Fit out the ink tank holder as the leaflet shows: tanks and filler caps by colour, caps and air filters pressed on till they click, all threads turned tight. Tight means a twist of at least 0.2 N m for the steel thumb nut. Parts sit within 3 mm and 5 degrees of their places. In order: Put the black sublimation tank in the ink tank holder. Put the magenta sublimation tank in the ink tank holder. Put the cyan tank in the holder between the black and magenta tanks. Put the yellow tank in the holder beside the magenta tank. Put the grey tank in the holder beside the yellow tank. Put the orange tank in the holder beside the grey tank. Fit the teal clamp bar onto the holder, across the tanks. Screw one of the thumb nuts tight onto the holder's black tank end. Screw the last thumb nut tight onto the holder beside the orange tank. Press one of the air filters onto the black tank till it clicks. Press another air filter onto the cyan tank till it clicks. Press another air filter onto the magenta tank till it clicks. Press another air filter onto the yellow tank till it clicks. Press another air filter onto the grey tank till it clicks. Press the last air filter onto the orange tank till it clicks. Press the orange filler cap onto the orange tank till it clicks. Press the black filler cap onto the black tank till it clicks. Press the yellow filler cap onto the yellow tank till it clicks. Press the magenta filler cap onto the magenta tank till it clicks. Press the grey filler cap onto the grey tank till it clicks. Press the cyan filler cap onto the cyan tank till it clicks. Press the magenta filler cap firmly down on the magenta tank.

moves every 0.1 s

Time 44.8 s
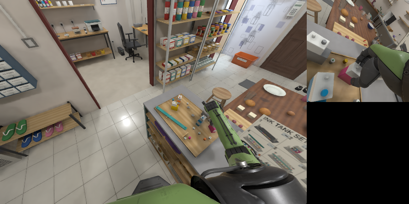C549 R616669343503599484599499511039t515519624i524574625m506574625r490541563e589616273

R500490500500500499500r500499504
R500481500500500498500
R500477500499500498500
R497476502498499499500t500495500i500505500m500505500
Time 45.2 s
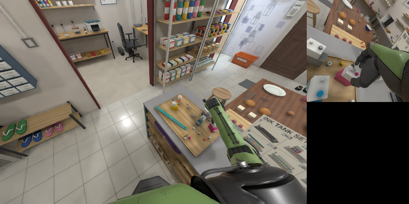C549 R616661343505598483599496511040t515519624i524574625m506574625r490541566e591615273

R485476513495492503500t500491500i500509500m500510500
R470476525492483507500
R458478533492477510500i500505500
R451480536494475511500
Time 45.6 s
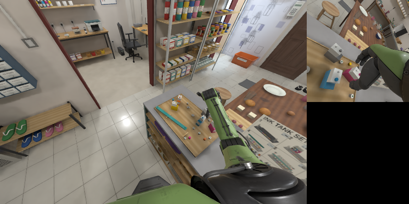C549 R603652353500597474593509535057t515511624i524583625m506583625r490541566e586614282

R449482536496475511500
R447483536497474510500
R447485535499474509500
R446485534500474508500
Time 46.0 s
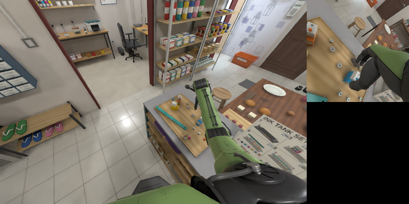C549 R583646366497595470575522563058t515510624i524583625m506584625r490541566e573613294

R445485533501474507500
R444484533502473506500
R444483531503473505500
R444483530504473504500
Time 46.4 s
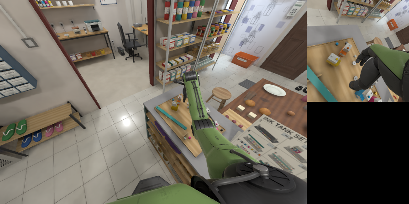C549 R558638381501596472539525589058t515510624i524583625m506584625r490541566e558610303

R444483529506473503500
R445483528507474502500
R451485524506478501500
R461488518505482500500
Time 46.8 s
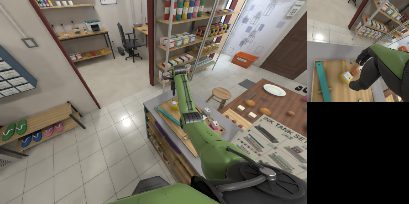C549 R537631393508598482505518598058t515510624i524583625m506584625r490541566e545606309

R476493510504490500500
R491497504
hold
R500500500500500500500
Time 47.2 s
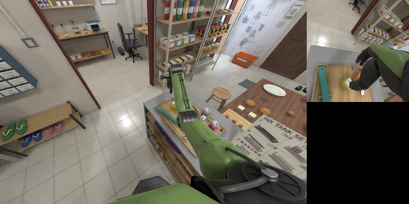C549 R533630395509598485499515599058t515510624i524583625m506584625r490541566e541604311

hold
hold
hold
hold
B500500497
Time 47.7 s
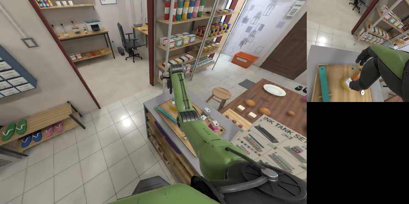C549 R533630395509598485499515599058t515510624i524583625m506584625r490541566e541604311

B500500485
B500500469
R502500499 B500500452
R503500499 B500500440
